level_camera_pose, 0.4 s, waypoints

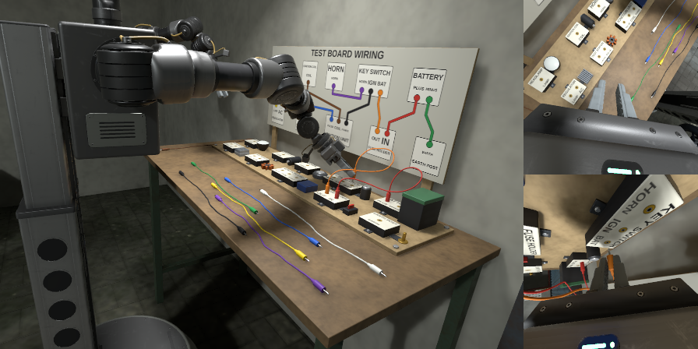R 317 335 1037, 74 65 -16, 22 0 98, 11. L -148 142 1356, 44 85 -30, -57 0 -82, 21. Base. Camera 415, 2 33 94, 100 -6 0
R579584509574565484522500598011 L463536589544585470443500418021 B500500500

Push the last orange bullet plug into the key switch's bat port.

R579586509576563483522501598000
